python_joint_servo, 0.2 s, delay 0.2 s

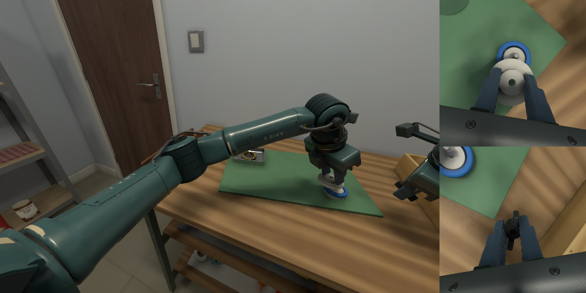R joints 93 55 -78 103 -105 88 -5, 535 -271 913, 42 -3 -91, 72 -60 35, 17. L joints 85 -1 -68 70 -110 81 16, 547 -127 909, 29 -37 -88, -78 -62 0, 30. Torso joints 243. Base. Camera 114 32 1197, 81 31 -50, 36 -93 0
right.servo_j([1.617, 0.960, -1.361, 1.806, -1.829, 1.543, -0.094])
right.gripper.move(0.017)
left.servo_j([1.484, -0.009, -1.185, 1.226, -1.925, 1.422, 0.271])
left.gripper.move(0.030)
torso.move(0.243)
base.move(0.000, 0.000, 0.000)

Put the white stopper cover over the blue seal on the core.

right.servo_j([1.616, 0.961, -1.361, 1.805, -1.829, 1.542, -0.095])
right.gripper.move(0.009)
left.servo_j([1.492, -0.042, -1.187, 1.167, -1.925, 1.410, 0.248])
left.gripper.move(0.018)
